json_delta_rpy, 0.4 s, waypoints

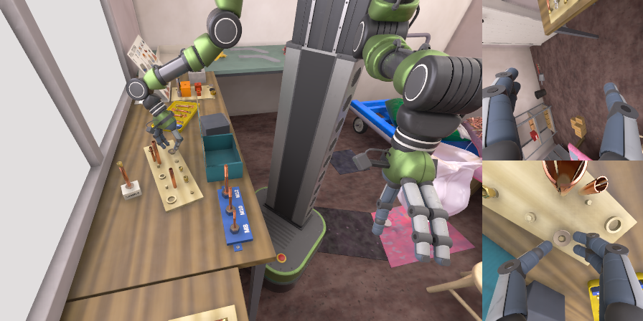R 327 -364 50, 0 0 -100, 34 -94 0, 31, tips 0 -25 145, 12 24 146, -12 24 147. L 379 388 273, 62 35 -70, -61 -35 -71, 126, tips 0 75 145, 12 -74 147, -12 -74 147. Base. Camera 697 317 601, -58 -49 -65, -65 76 1

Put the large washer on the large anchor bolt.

{"right": {"position": {"x": -0.2, "y": 0.4, "z": -12.8}, "thumb": {"thumb_x": 0.0, "thumb_y": -0.1, "thumb_z": 0.0}, "index": {"index_x": 0.0, "index_y": 0.1, "index_z": -0.1}, "middle": {"middle_x": 0.0, "middle_y": 0.1, "middle_z": -0.1}}, "left": {"position": {"x": 0.2, "y": -0.3, "z": 0.0}}}
